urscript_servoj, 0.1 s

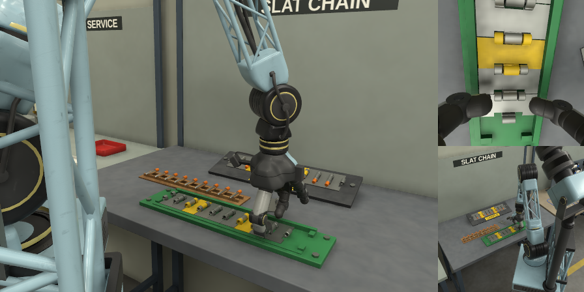R joints 57 24 -12 131 19 21 -41, 264 -460 33, 7 -8 -99, 72 -69 11, 44, tips 0 -35 158, 30 122 159, 0 32 160, -30 120 160. Torso joints 505. Camera -375 -205 394, 95 -19 -26, -19 -98 2
servoj([0.9935, 0.4143, -0.2035, 2.2904, 0.3385, 0.3580, -0.7199])
rq_move(182)
set_thumb([0.000, -0.035, 0.158])
set_index([0.030, 0.122, 0.159])
set_middle([0.000, 0.032, 0.160])
set_ring([-0.030, 0.120, 0.160])
set_torso([0.505])

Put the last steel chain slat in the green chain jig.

servoj([0.9703, 0.3924, -0.2141, 2.2594, 0.3637, 0.4139, -0.6549])
set_index([0.030, 0.124, 0.157])
set_middle([0.000, 0.033, 0.160])
set_ring([-0.030, 0.124, 0.157])
